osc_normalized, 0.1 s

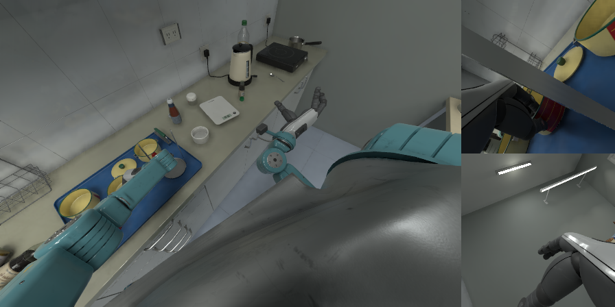R 310 -436 1202, 81 -58 6, -55 -74 39, 96, tips 15 -12 123, 21 106 124, 4 106 125. L 502 146 893, -6 40 -92, -57 -77 -30, 0, tips 14 -42 123, 21 -53 125, 4 -55 125. Base. Head -34 56. Camera 88 -40 1498, 47 -31 -83, -56 -83 0

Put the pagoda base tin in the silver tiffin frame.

[0.000, 0.000, 0.000, 0.000, 0.000, 0.000, -1.00, 0.000, 0.000, 0.000, 0.000, 0.000, 0.000, 0.000, 0.000, 0.000, -0.004, -0.002, 0.073, 0.001, 0.002, -0.003, 1.00, 0.000, 0.000, 0.000, 0.000, 0.000, 0.000, 0.000, 0.000, 0.000, 0.000, 0.000, 0.000, 0.000, 0.000]
